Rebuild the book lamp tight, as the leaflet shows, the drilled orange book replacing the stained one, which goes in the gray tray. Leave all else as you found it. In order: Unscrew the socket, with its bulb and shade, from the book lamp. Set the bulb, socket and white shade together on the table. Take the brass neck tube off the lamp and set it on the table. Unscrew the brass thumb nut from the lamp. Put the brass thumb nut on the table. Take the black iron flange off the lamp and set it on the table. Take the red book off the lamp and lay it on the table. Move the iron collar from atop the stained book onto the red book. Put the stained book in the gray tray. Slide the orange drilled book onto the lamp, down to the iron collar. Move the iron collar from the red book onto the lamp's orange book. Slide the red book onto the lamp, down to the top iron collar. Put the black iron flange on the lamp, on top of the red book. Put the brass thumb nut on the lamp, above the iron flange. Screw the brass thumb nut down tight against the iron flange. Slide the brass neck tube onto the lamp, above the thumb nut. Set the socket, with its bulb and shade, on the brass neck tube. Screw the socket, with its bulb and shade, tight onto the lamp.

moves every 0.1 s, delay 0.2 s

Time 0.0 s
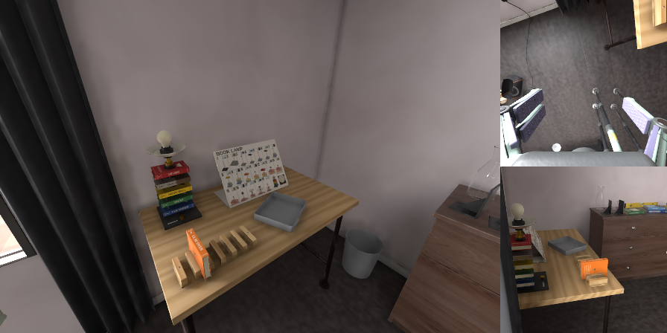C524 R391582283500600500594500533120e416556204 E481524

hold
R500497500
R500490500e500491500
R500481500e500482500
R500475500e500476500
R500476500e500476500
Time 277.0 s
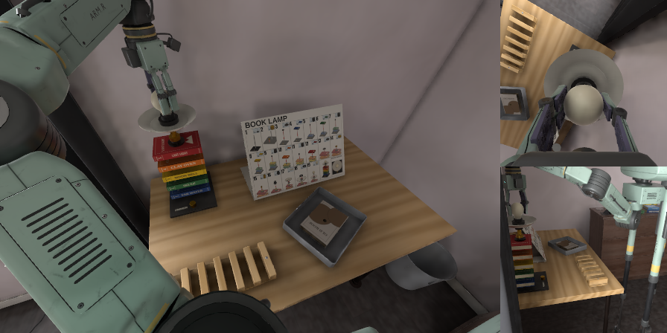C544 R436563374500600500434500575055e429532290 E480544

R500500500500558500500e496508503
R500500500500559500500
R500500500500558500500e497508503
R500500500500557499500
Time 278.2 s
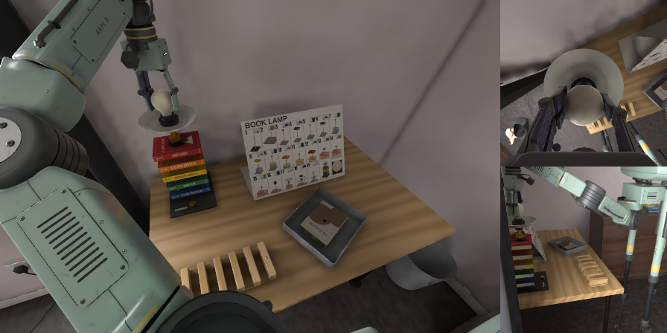C544 R436563374500600500598500480055e425542294 E480544

R500500500500558500500e500500500
R500500500500557500500e500500500
R500500500500559500500e500500500
R500500500500557500500e500500500
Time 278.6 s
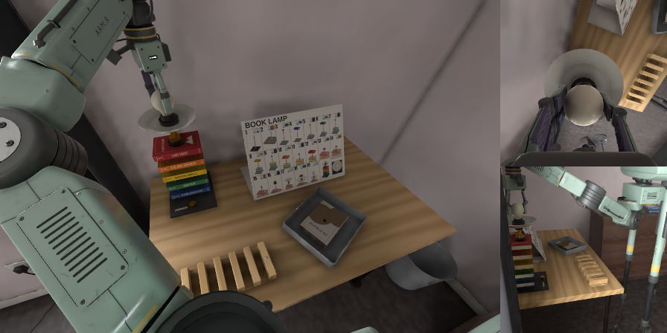C544 R436563374500600500552500414055e425542294 E480544

R500500500500558500500e500500500
R500500500500559500500e500500500
R500500500500557500500e500499501
R500500500500558500500e500500500
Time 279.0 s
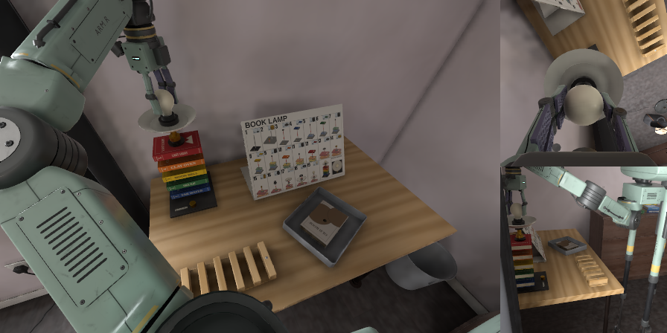C544 R436563374500600500462500407055e425542294 E480544

R500500500500557500500e500500500
R500500500500554500500e500500501
R500500500500534500500
R500500500500514500500
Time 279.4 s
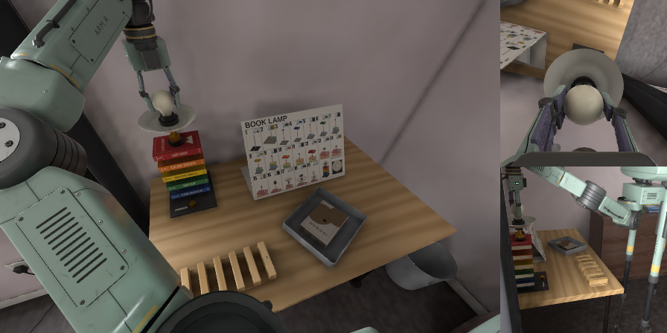C544 R436563374500600500411500455055e425542294 E480544

hold
hold
R500500500500499500513
R500500500500494500500
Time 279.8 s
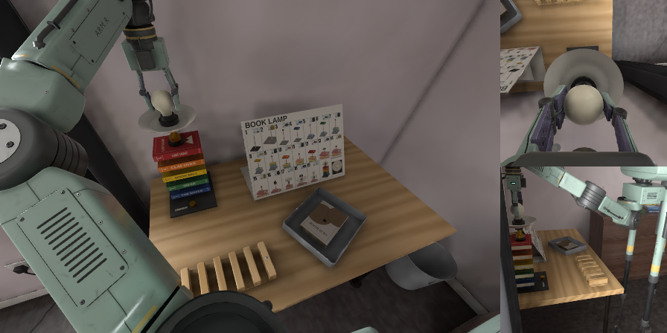C544 R436563374500600500403500475055e425543294 E480544

R500500500500475500500e501495498
R500500500500455500500
R500499499500443500500e502492497
R500500500500442500500
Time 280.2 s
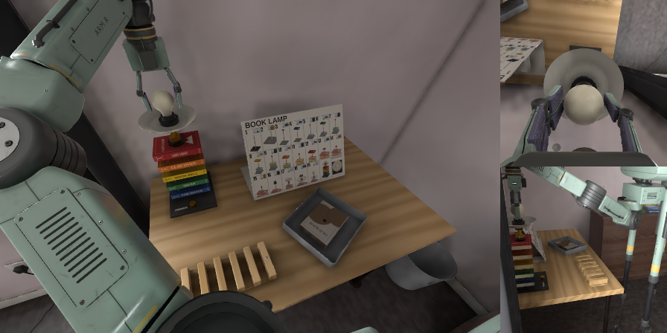C544 R436563375500600500416500445068e425542294 E480544

R500500500500442500500e503491496
R500500500500443500500
R500499499500441500500e503490496
R500500500500441499500
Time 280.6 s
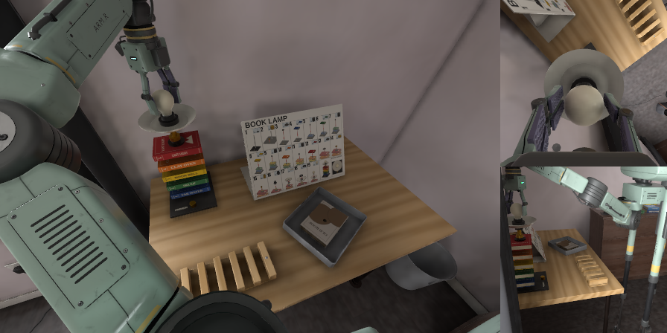C544 R436563374499600500484500401068e426538292 E480544

R500500500500442499500e503490496
R500500500500443500500
R500499500500443500500e504490496
R500500500500443500500e501498499
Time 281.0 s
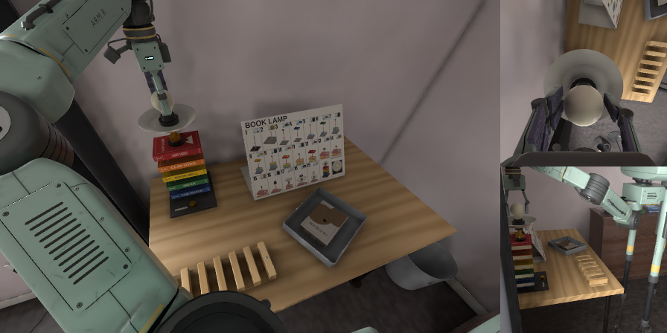C544 R436563374500600500554500416068e427536291 E480544

R500500500500442500500
R500501501500443500500
R500500500500442500500e500501501
R500499500500443500500
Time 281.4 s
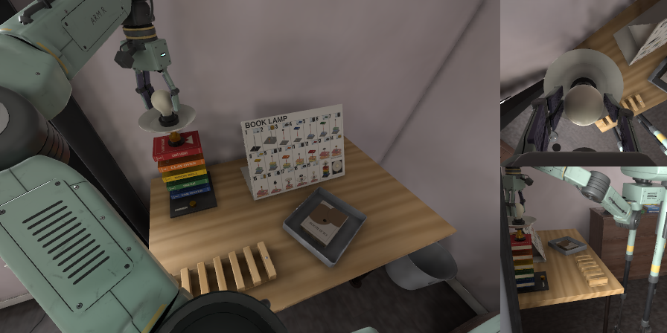C544 R436563374500600500599500484068e428534290 E480544

R500500500500443500500
R500500501500441500500e500500500
R500500500500442500500
R500500500500443500500e498502500
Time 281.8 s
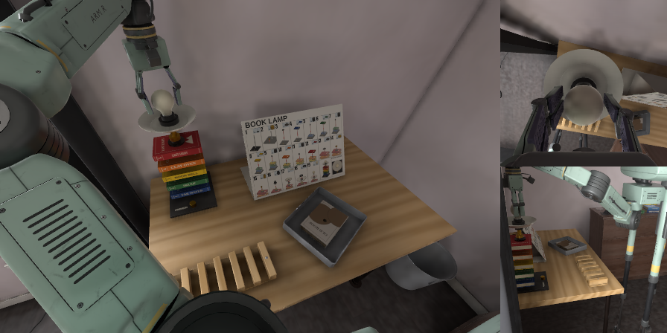C544 R436563374500600500579500561068e428533290 E480544

R500500500500442500500
R500500500500442500500
R500500500500443500500e500501500
R500500500500442500495
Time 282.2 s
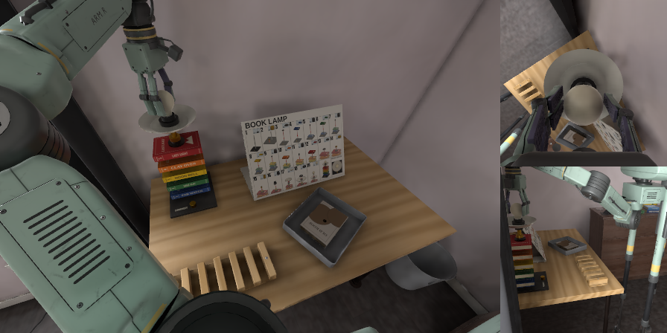C544 R436563375500600500508500600068e428534290 E480544

R500500500500443500500
R500500500500446500482e504491496
R499500500500466500500
R499500500500492500500
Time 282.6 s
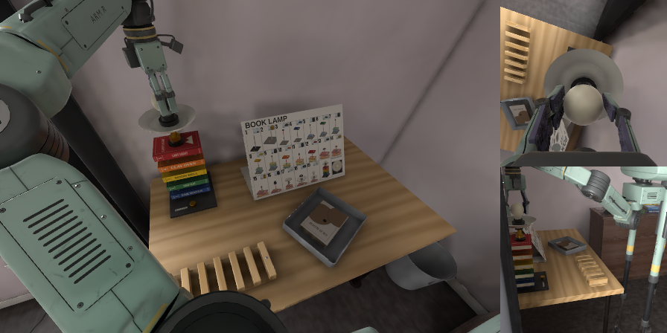C544 R436563375500600500433500574062e428533290 E480544

R500500500500523500500
R500500500500545500500
R500500500500556500500e496509503
R500500500501557500500
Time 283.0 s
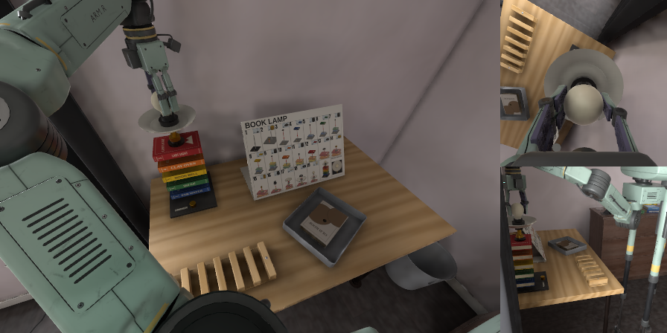C544 R436563374500600500443500582055e428534290 E480544

R500500500501558500500e496508503
R499500500500557500500
R500500500500557500500e497507503
R500500500500559500500
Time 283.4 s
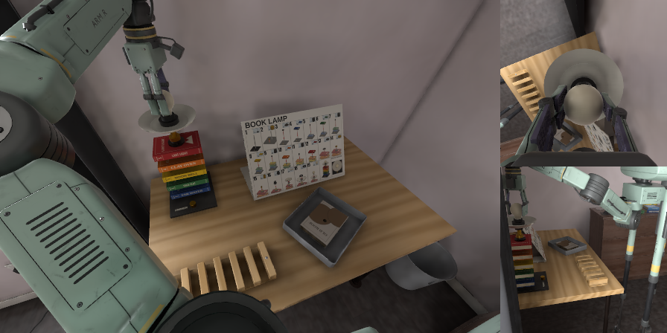C544 R436563374500600500520500598055e427537292 E480544

R500500500500558500500e498507503
R500500500500558500500
R500500500500557499500e498507503
R500500500500558499500
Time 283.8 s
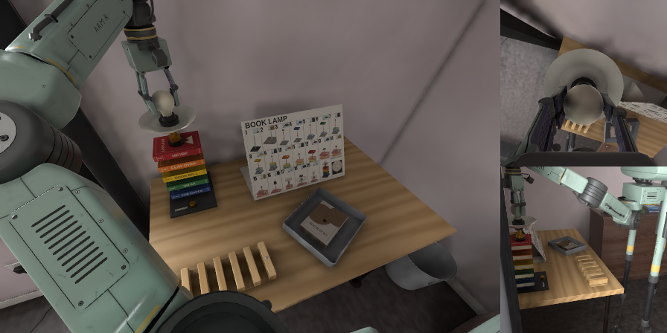C544 R436563374500600500581500559055e426540293 E480544

R500500500500558500500e499505503
R500500500500557500500e500503501
R500500500500558499500e500501500
R500500500500558500500e500500500
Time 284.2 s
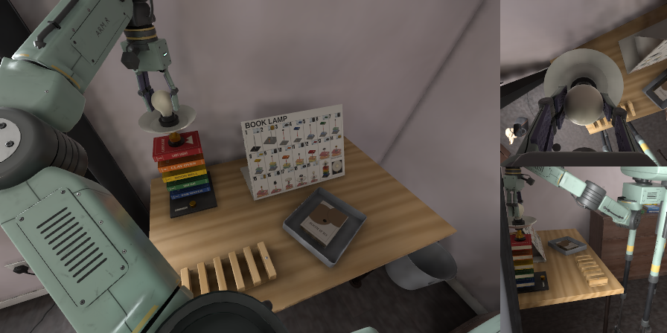C544 R436563374500600500596500470055e425542294 E480544

R500500500500557500500e500500500
R500500500500557499500e500500500
R500500500500558500500e500500500
R500500500500557500500e500500501
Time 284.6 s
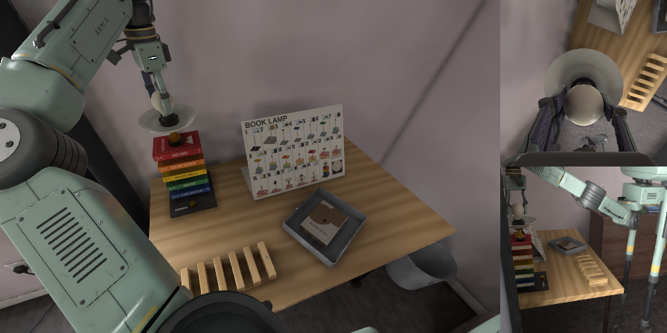C544 R436563374500600500551500414055e425542294 E480544

R500500500500558500500e500500501
R500500500500559500500e500500500
R500500500500558500500e500500500
R500500500500557500500e500500500
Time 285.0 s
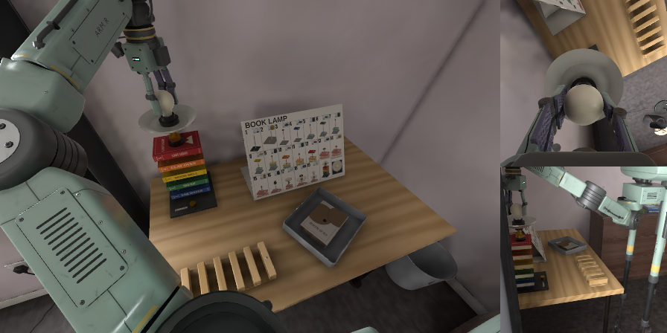C544 R436563374500600500471500404055e425543294 E480544

R500500500500557500500e500500500
R500500500500554500500e500500500
R500500500500534500500
R500500500500514500500
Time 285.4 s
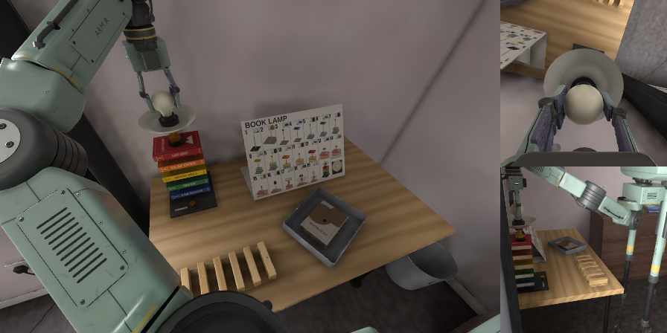C544 R436563374500600500407500464055e425543294 E480544

hold
hold
R500500500500498500513
R500500500500493500500
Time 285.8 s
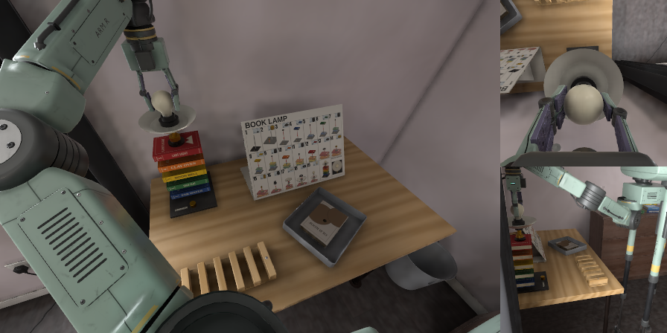C544 R436563375500600500403500476055e425543295 E480544

R500500500500475500500e501496498
R500500500500455500500
R500500499500444500500e501492496
R500500499500442500500
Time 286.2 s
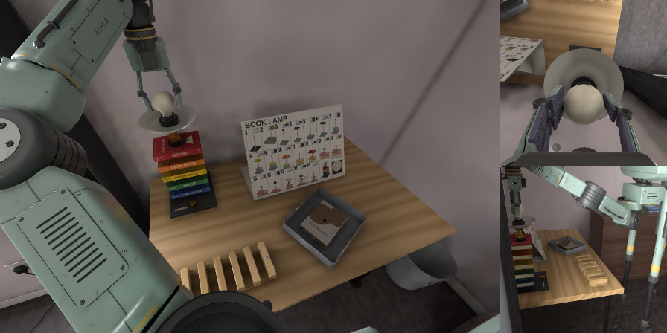C544 R436563375500600500411500454068e425542294 E480544

R500499500500443500500e502491496
R500500500500441500500
R500500500500442500500e503491496
R500500500500443500500
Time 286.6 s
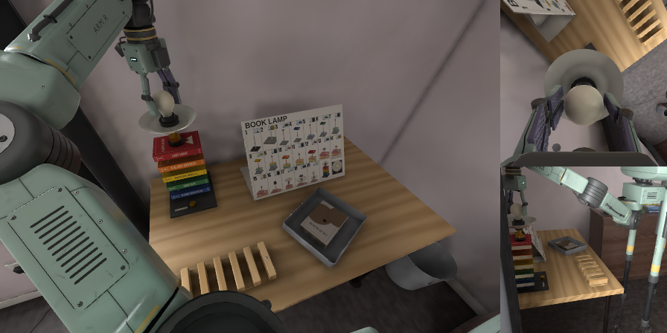C544 R436564374500600500485500401068e426539292 E480544

R500499500500442500500e504490496
R500500500500442500500
R500500500500441500500e505489495
R500500500500441499500e502495498
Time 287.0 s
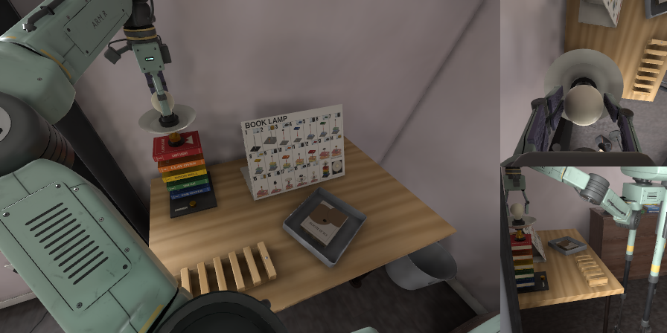C544 R436564374499600500553500415068e427536291 E480544

R500499500500443500500
R500500500500443500500
R501500500500443500500e499502500
R500500500500441500500
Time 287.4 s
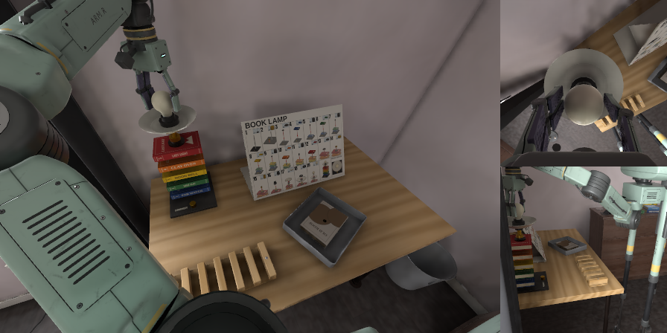C544 R436564374500600500598500483068e428534290 E480544

R500501501500442500500
R500500501500443500500e500501500
R500499500500443500500
R500500500500442500500e498504501
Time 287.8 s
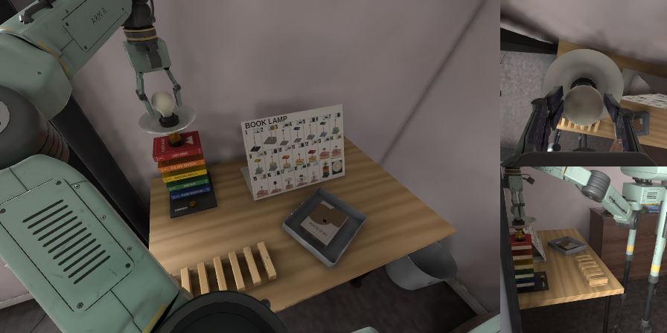C544 R436564375500600500579500561068e428533290 E480544

R500500500500442500500
R500501500500442500500
R499500500500443500500e500501499
R500500500500443500495
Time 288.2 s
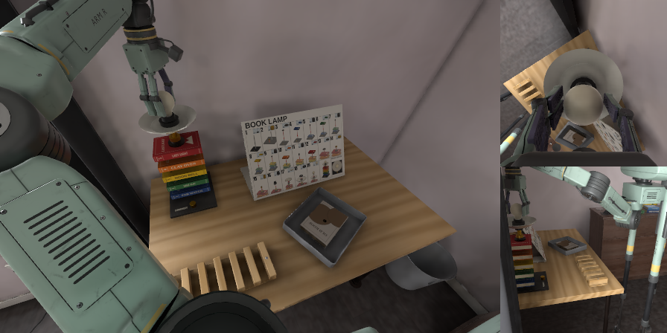C544 R436564375500600500507500600068e428534291 E480544

R500500500500442500500
R500500500500446500480e504491496
R500500500500466500500
R500499500500492500500
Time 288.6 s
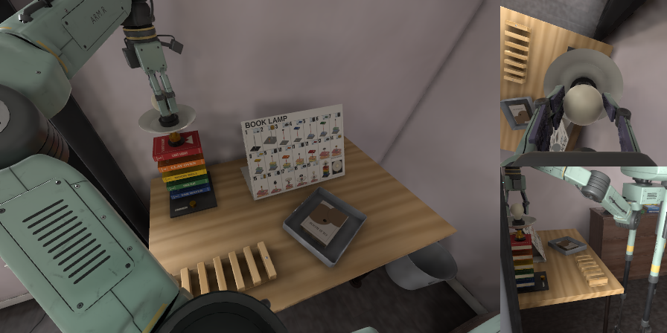C544 R436564375500600500432500573062e428533290 E480544

R500500500500522500500
R500500500500544500500
R500500500500554500500e496508503
R500500500500557500500
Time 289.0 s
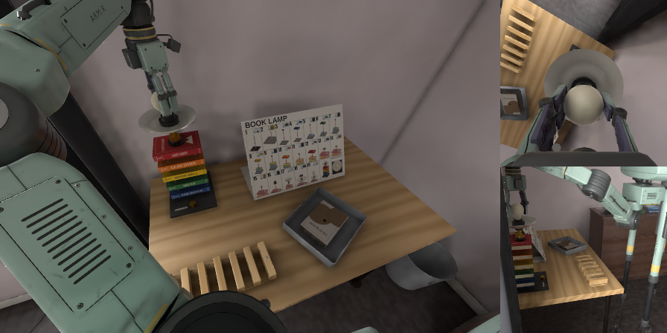C544 R436563374500600500433500574055e429532290 E480544

R500500500500556500500
R500500500500556500500e497508503
R500500500500555500500
R500500500500556500500
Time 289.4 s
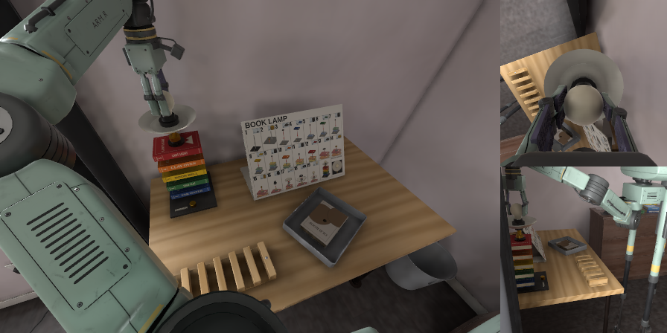C544 R436564374500600500508500600055e427537292 E480544

R500500500500556499500e498507503
R500500500500556499500
R500500500500556500500
R500500500500555500500e498506503
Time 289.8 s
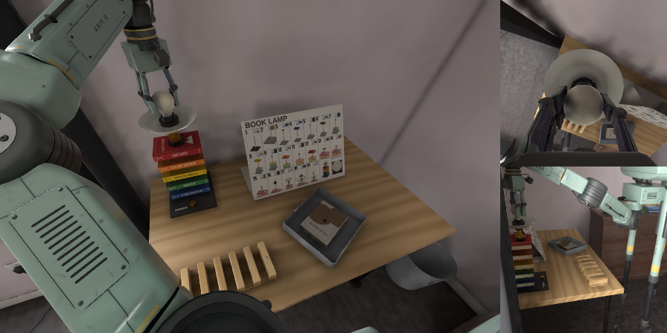C544 R436564374500600500583500555055e426540293 E480544

R500500500500556500500
R500500500500555500500e499503501
R500500500500555499500e500501500
R500500500500557500500e500500500
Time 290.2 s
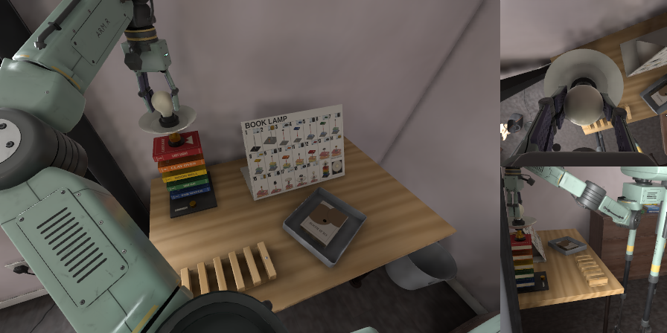C544 R436564374500600500599500489055e425543294 E480544

R500500500500555500500e500501500
R500500500500556499500e500500500
R500500500500556500500e500500500
R500500500500557500500e500500500
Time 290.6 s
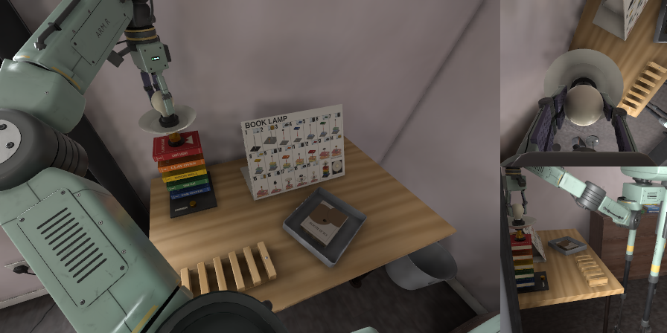C544 R436564374500600500554500416055e425543294 E480544

R500500500500556500500e500500501
R500500500500556500500e500500500
R500500500500556500500e500500500
R500500500500554500500e500500500
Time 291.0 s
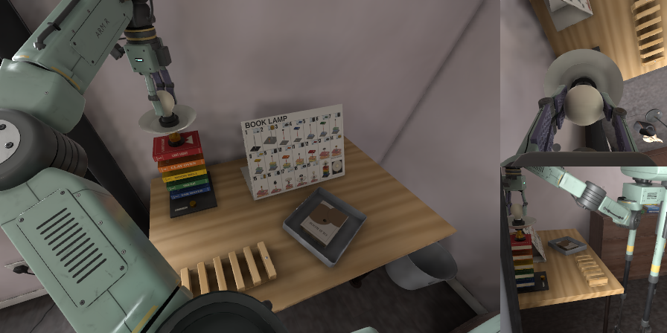C544 R436564374500600500485500401055e425543294 E480544

R500500500500546500500
R500500500500534500500e500500501
R500500500500519500500
hold
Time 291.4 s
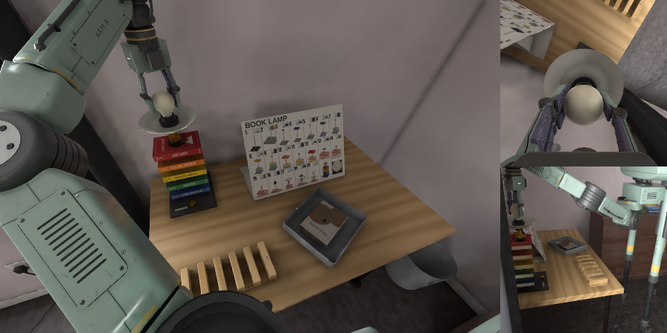C544 R436564374500600500426500433055e425543294 E480544

hold
R500500500500503500500
hold
hold
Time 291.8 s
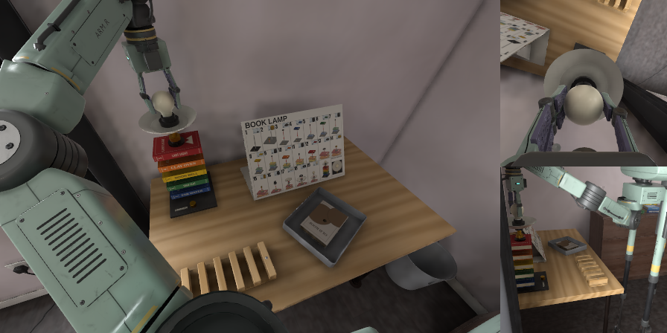C544 R436564374500600500420500441055e425543294 E480544

R500500500500502500513
hold
hold
hold
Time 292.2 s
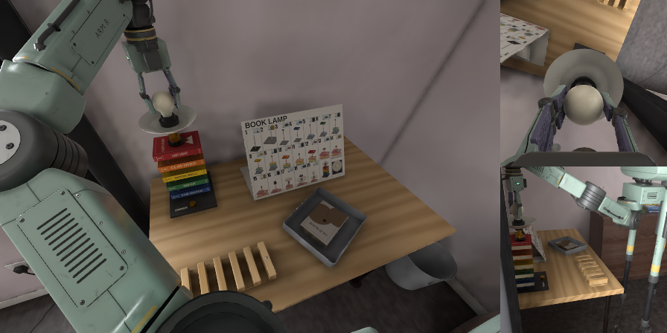C544 R436564374500600500419500442058e425543294 E480544

hold
hold
R500491500500500500506e505490500
R500481500500500500516e511482499
R501473498e515475498
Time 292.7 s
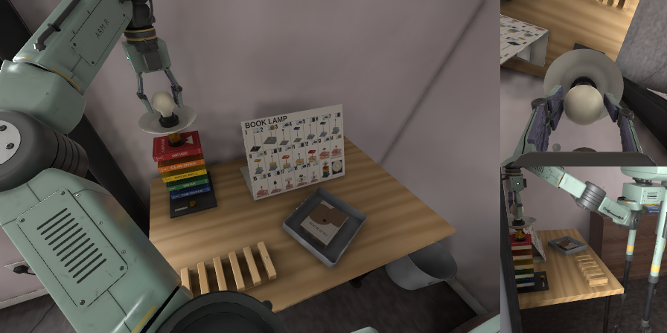C544 R436564374500600500418500442068e425542294 E480544

R502472494500500500520e514475494
R507479481e501480482
R513487466500500500514e487487470
R518495456e480493461
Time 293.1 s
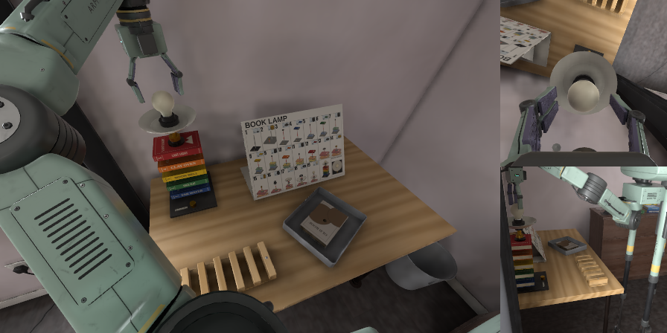C544 R436554374500600500418500442091e430534293 E480544

R520498451500500500517e480495459
R521500449e482497459
R519499452499500499510e486497463
R515500462e490498472
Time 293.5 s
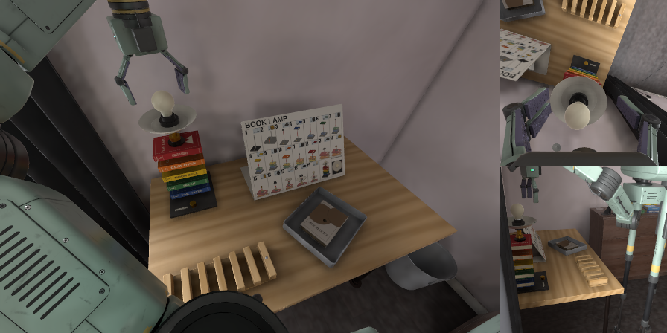C544 R444551354499600501418500443113e422530274 E480544

R511500473
R506501485
hold
hold
